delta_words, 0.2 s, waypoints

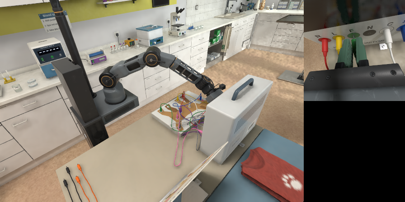R 371 583 704, 55 53 -65, -76 0 -65, 11. Base. Camera 699, -5 58 81, 100 8 0

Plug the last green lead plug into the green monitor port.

R right 4 up 1 near 4 tipaway 0 close 10 B500500500
